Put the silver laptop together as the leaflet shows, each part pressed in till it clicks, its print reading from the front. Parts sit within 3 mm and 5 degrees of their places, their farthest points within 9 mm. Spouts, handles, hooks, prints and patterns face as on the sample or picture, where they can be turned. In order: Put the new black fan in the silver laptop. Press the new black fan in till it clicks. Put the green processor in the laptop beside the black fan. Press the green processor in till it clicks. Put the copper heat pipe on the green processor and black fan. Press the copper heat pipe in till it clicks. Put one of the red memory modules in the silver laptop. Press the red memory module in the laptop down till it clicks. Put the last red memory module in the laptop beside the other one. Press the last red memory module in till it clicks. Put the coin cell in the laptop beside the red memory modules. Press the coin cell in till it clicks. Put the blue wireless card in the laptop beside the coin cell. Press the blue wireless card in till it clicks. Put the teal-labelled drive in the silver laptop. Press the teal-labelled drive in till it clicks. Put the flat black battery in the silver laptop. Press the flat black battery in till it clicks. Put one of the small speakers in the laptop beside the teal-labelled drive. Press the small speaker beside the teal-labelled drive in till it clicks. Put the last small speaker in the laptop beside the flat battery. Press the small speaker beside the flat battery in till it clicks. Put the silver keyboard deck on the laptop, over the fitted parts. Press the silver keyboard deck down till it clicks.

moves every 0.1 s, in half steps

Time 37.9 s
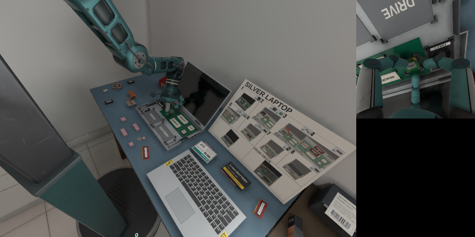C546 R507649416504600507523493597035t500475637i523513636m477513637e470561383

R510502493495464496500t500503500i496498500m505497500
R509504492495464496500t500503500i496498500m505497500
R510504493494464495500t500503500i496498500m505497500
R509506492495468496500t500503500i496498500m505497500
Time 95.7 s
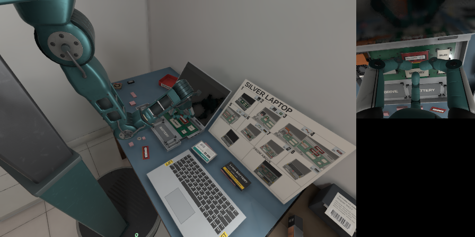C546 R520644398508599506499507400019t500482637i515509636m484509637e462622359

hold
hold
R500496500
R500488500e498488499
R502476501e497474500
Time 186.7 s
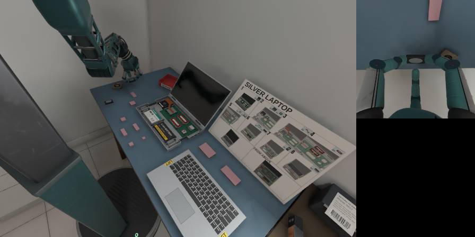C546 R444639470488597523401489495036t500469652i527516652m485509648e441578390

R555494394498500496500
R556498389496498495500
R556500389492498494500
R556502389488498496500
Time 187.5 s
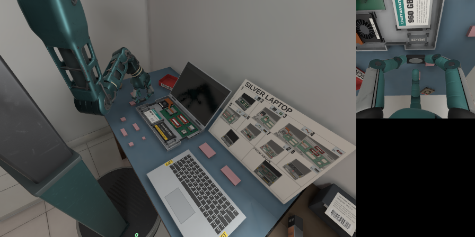C546 R467640425493599510400493493036t500469652i527516652m485509648e444586353

R520518460
R507518488
R500516500498500499500
R500510503
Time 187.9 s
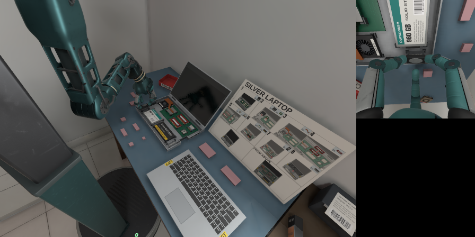C546 R469644419493600505400493492036t500469652i527516652m485509648e444586350

hold
hold
hold
R498504499
R498508499
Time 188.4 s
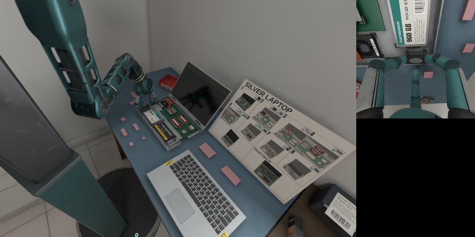C546 R469644420493600505400494493036t500469652i527516652m485509648e444586350

R498510499
R500508500
hold
hold
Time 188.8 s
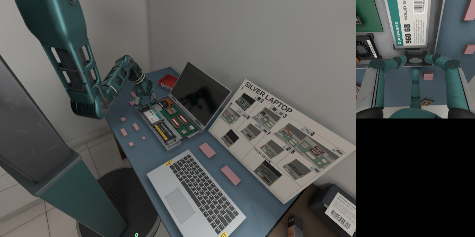C546 R469646419493600505400494492036t500469652i527516652m485509648e444586350

hold
Rt500505499i493496498
Rt500499500i499500500
Ri501500500m499501500
Rt500499500i501501500m498501500
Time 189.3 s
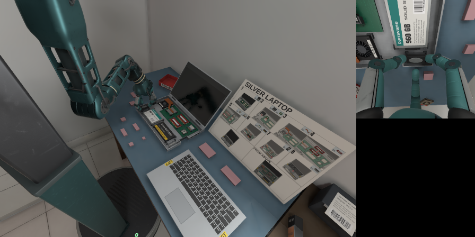C546 R469646419493600505400494493039t500467653i529517653m485509648e444586350

Rt500498499i502501499m497502500
Rt500497500i502501500
R500502500t500496500i503502500m497502501
Rt500498500i502501500m492504502
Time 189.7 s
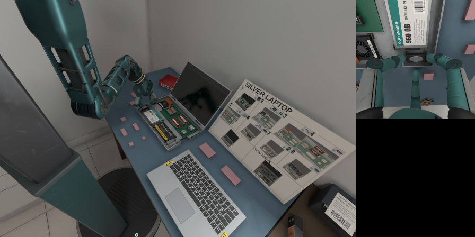C546 R469646419493600505400494492046t500464653i531518653m482511649e444586350

Ri501500500m490506503
Rm490506503
R500494500
R500488500i499500500m496502501
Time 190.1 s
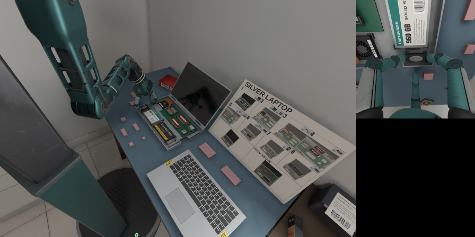C546 R469645419493600505400494493054t500464652i532518653m471517652e444586350

R500486500
Rm498501501
hold
hold
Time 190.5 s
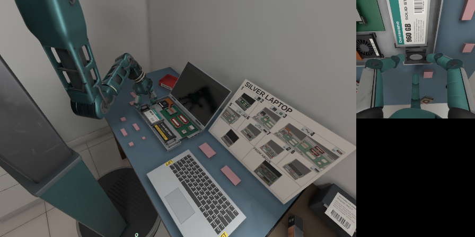C546 R469644419493600505400494493055t500464652i531518653m469518653e444586350

R501498498506500502500t500505500i495497500m505497500
R502496494514500505500t500511500i490494500m510494500
R503496492517498508500t500511500i489494500m511494500
R504500491516498509500t500512500i489494500m510494500
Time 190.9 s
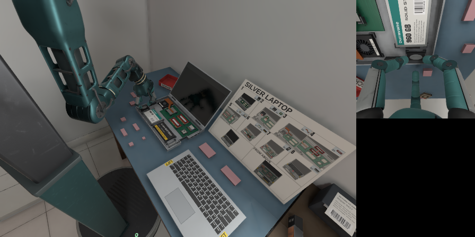C546 R469643419489598514401491491034t500474652i522513653m478513653e443586346

R503504492514498508500t500501500i498499499m502499499
R503506492515498506500t500501500i498499499m502499499
R501508496t500503500i497498500m503499500
R501510498t500502500i498499500m502499500
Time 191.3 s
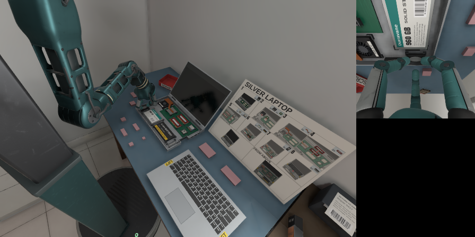C546 R470644418485597522401487489026t500478652i518511652m482511652e440585341

R500514500
R500520500t500500501
R497524500t500500501i500500501m501499500
R496528499499500502500t500499501
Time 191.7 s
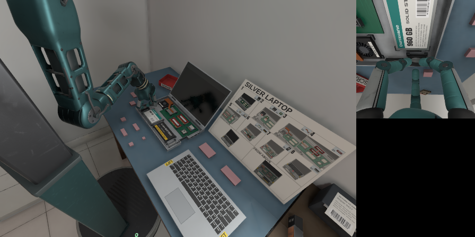C546 R470645418487596523401489489020t500481651i515509650m483510652e440585341

R496530499
hold
hold
hold
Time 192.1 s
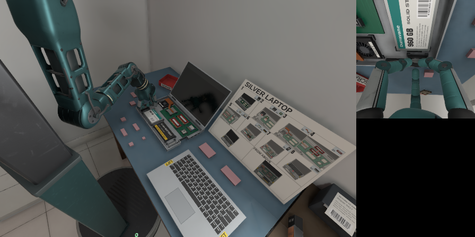C546 R471645418487596523401490489018t500482650i513508650m484509652e440585341

R492528497
hold
hold
R489534494
R489536494
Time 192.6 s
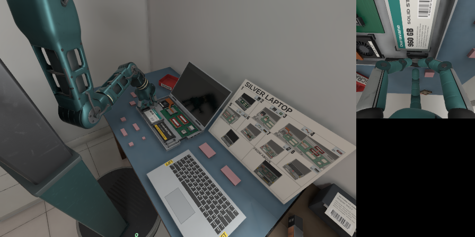C546 R471646419488596524401490489018t500482650i513507649m484509652e441585341

R490538493
hold
hold
hold
R489534492
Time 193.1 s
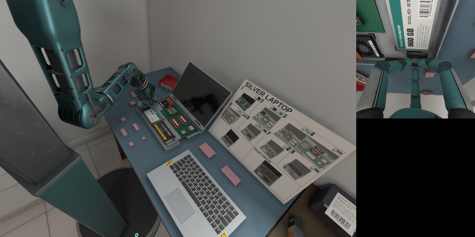C546 R471646419488596524401491489018t500482650i512507649m484509652e441585341

R490522490i505503503m499500500
R490506490t500496502i507504503m497501500
R492490491t500493502i509505503m495503500
R495476494t500493502i509505503
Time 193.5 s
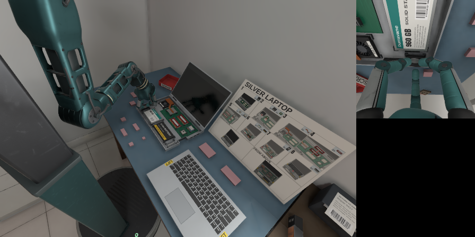C546 R470645418486597522401488489024t500479651i516509651m482511652e440585340

R498470499i506504501
R501474498i503502501
R500484500
R500492500
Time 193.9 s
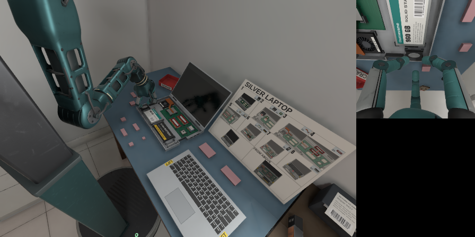C546 R470640417485596522401488489033t500475652i522513653m479512652e440585340

hold
hold
R500500500
hold
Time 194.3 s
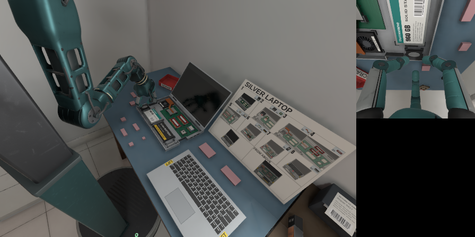C546 R470639418485596522401487489034t500475652i522513653m479512652e440585341

R502504501t500503500i497498500m502499500
R502520504500504500500t500505500i495497500m504498500
R504534508500508500500
R502530507t500501500i498499499m501500500
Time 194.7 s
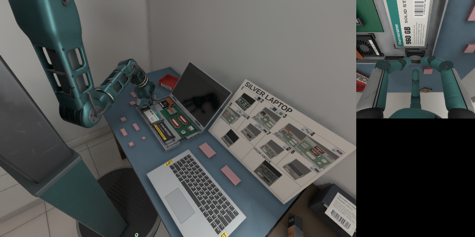C546 R470644419486596522401487492025t500479652i518510653m482511652e441585341

R500520503t500501500i498499499m501499500
R499516502t500502500m502499500
R497520500t500501500m501499500
R497526500499500502500
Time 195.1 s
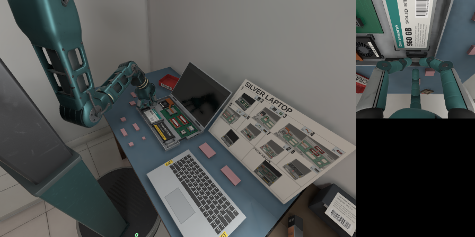C546 R471645419487596523401488493021t500481652i515509651m483510652e441585342

R496530499i500500501
R496530499
R493530500
hold
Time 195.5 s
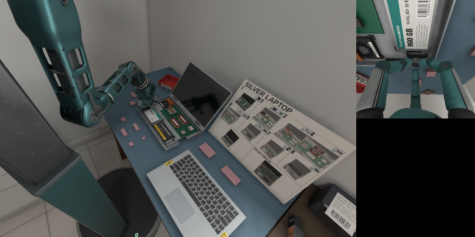C546 R471645420488596524401489493019t500482650i514508650m483510652e441585342

R492530497
hold
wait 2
R490532493
R490536493
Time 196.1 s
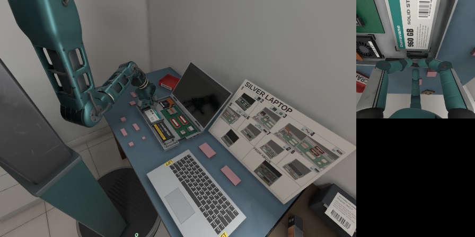C546 R472646420488596524401490493018t500482650i513507649m483510652e441585343

hold
hold
hold
R489520492
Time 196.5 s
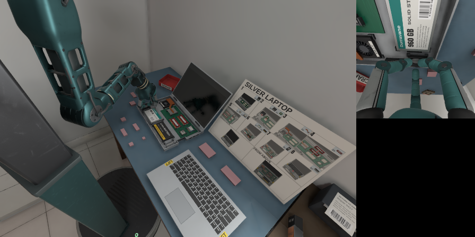C546 R472646420489596524401490493018t500482650i513507649m483510652e441585343

R490506490t500496502i505503503m499501500
R492492491t500494502i508504503m497502500
R493478492t500494501i508505502m496502500
R497470498i507504502
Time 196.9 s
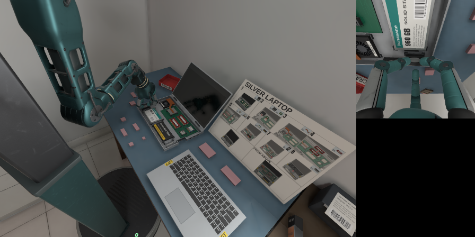C546 R470643419486597522401488493028t500477652i518511652m481511652e441585342

R500474497
R500484500
R502492501
R500496503
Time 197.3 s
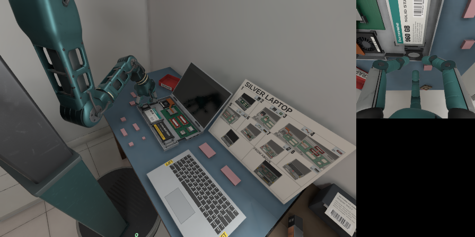C546 R470639419486596522401487493033t500475652i522512653m479512652e441585342

R500498500
hold
hold
R501494508500506500500t500497500i503501499m497502500
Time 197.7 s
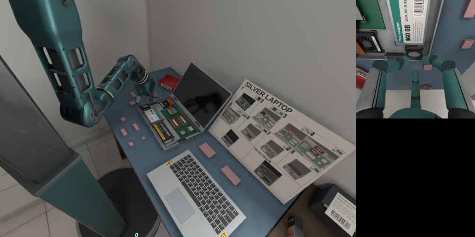C546 R470639419486596522401487493033t500475652i522513653m479512652e441585342

R501490516500510500500t500491500i507504499m492505500
R500498513t500489500i509505500m490506500
R499512504
R500514500
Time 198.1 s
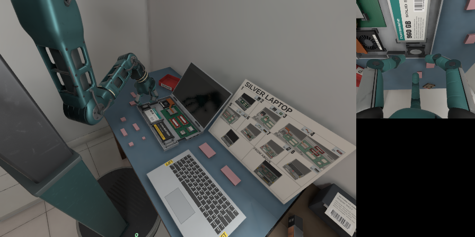C546 R470639421487596523401487497052t500465652i529517652m470517652e442586344

R500510500
hold
hold
hold
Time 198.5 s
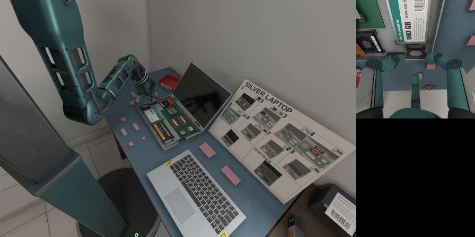C546 R470640421487596523401487497055t500464652i531518653m469518652e442586344

R500512500498502499500
R497522500
R497526500
R500524500
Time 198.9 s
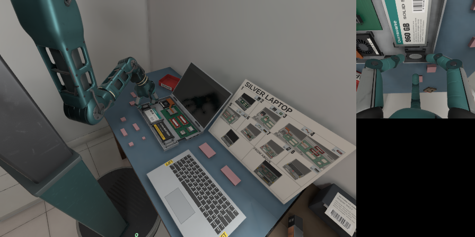C546 R470644421487597522401488498055t500464652i531518653m468518652e442586344

R500516500
R500508500
hold
R500504500i502501500
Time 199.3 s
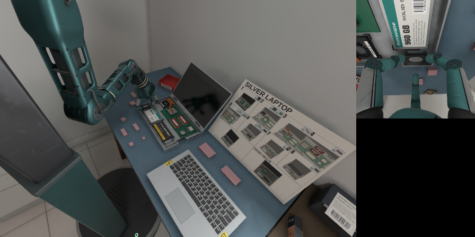C546 R470646421487597522401487498054t500464652i529517652m468518652e442586344

Ri503502500
hold
Rt500502500i499500501m502499500
R500502497t500507500i494496501m507496500
Rt500511500i491495501m510494500
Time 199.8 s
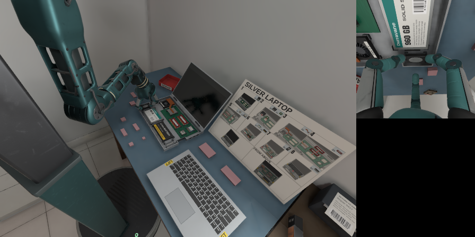C546 R470646421487597522401487498051t500466652i528516652m470517652e442586344

R501502498500502500500t500511500i502501500m510494500
Rt500501499i497498498m501499499
Rt500503498i492495496m502499498
Rt500505497i486492495m505497496
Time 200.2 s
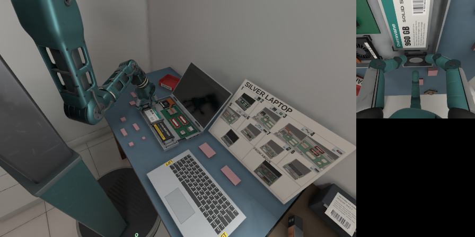C546 R471646421487597522401487499044t500469652i528516652m477513652e442586345

Rt500507498
R500502500t500507498i487493496
hold
R500496500
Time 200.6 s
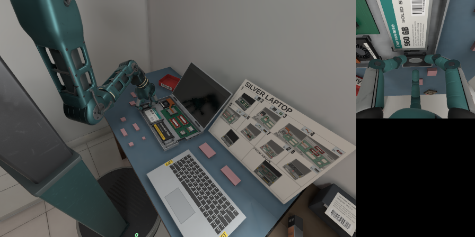C546 R470646420487597522401487499038t500469652i527516653m483510649e442586344

R500486500
R500474500
R500468503498500499500t500509497i489494496m502499500
R500478507480502493500
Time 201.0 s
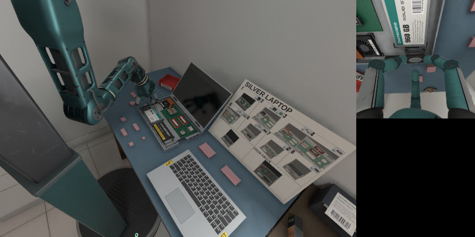C546 R470642420488597521401487499036t500469652i525514652m483510648e442586345

R500496513467504488500
R499510512474504488500i488493495
R501516506489502494500
R501516498
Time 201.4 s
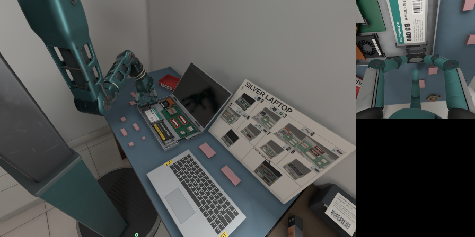C546 R471643422495600506400494503034t500470652i525515652m485509649e445586354

R500510497
hold
hold
hold
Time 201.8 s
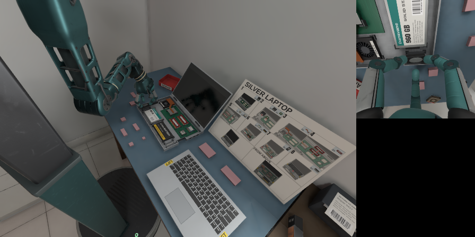C546 R471644422494600506400494503034t500470652i525515652m485509648e445586354

hold
hold
R500500500499500502500
R499502502498500506500
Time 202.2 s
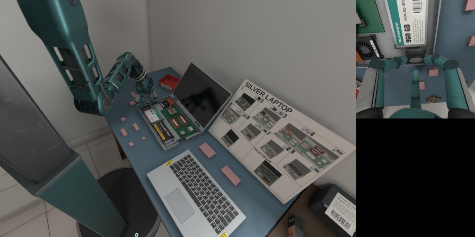C546 R471644422494600506400494503034t500470652i525515652m485509648e445586354

R499506504
R500508503
R499506502
R499506502
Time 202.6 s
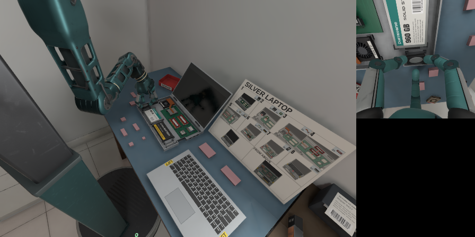C546 R471645422492600505400492503034t500470652i525515652m485509648e445586355

hold
hold
Rt500508498i487494495
Ri487494495
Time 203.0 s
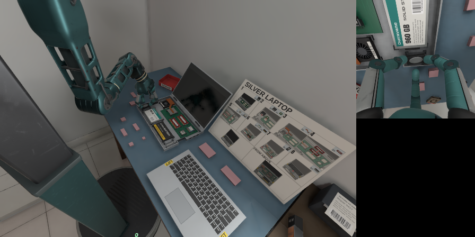C546 R471645422492600505400492503034t500470652i525515652m485509648e445586355

Ri487494495
Ri487494495
R498504503498500499500i487494495
R498504506482504497500i487494495
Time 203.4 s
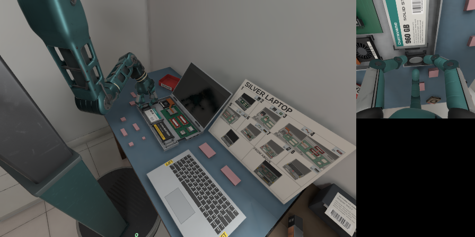C546 R471646422492600504400492503034t500470652i525515652m485509648e445586355

R497504510468510493500i487494495
R496504509475508494500i487494495
R498504506490504497500i487494495
Ri487494495
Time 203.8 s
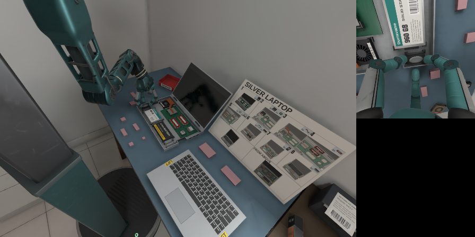C546 R470646423495599488400496508034t500470652i525515652m485509648e446585365

R498502499500500500500i487494495
Ri487494495
Ri486495495
R500502500498502499500i486495495
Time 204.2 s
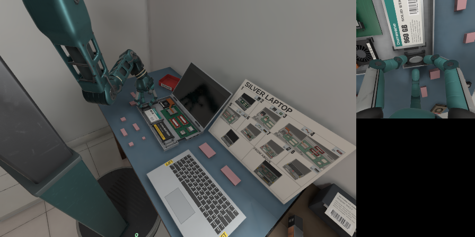C546 R470646422495599488400496508034t500470652i525515652m485509648e446585366

R500504503490508493500i486495495
R499504504482516487500i486495495
Ri486495495
R498504503495506496500i486495495
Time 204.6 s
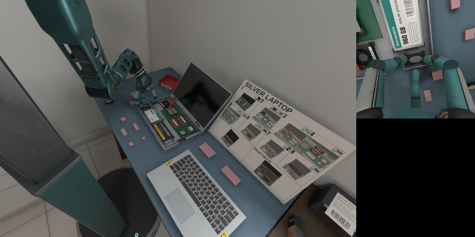C546 R470647423500598480401503515034t500470652i525514652m485509648e446584372

R499502502i486495495
Ri486495495
Ri486495495
Ri486495495
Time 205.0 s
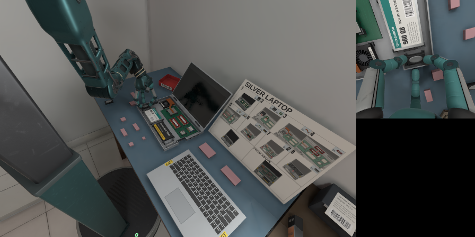C546 R470647423500598480401504516034t500470652i525514652m485509648e446584372

Rt500506498i490496496
Rt500502500i496499499
Rt500499500i501500500
Rt500499500i501501500m499501500
Rt500498500i502501500m498501500
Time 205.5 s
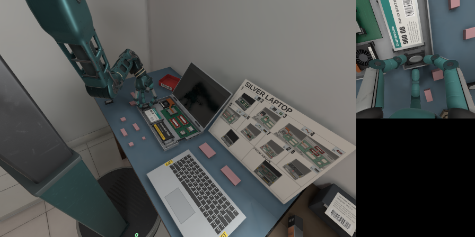C546 R470647423500598480401504516036t500468653i525515653m485509648e446584372

Rt500498500i503502500m497502500
Rt500495500i505503500m492504501
Rt500494500m489506503
Rt500497500m489506503
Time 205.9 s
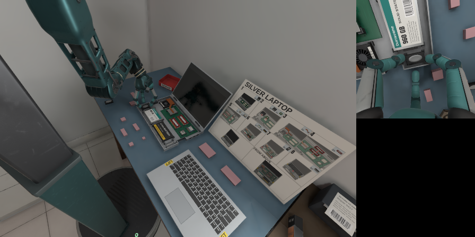C546 R470647423500598480401504516047t500463653i530517653m478513650e446584372

Rt500501500m492505503
R500498500
R500484500m497502501
R500472500
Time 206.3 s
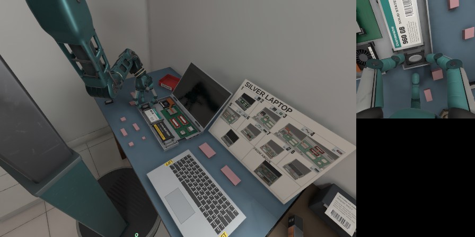C546 R470646423500598480401504516054t500464653i531518653m470517652e446584372

R500478500
hold
hold
hold
